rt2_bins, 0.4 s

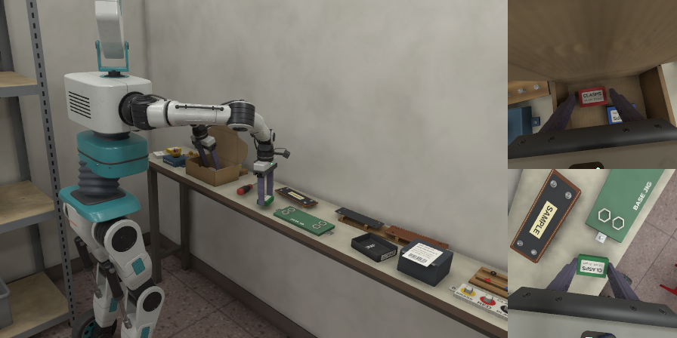R 487 -384 833, 2 -5 -100, -94 -33 0, 69. L 554 40 843, 36 0 -93, 0 -100 0, 83. Base. Camera -645 -1425 1518, 67 66 -34, 71 -70 4

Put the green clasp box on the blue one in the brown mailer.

0 134 182 162 134 131 190 126 129 159 188 127 134 121 90 128 128 128
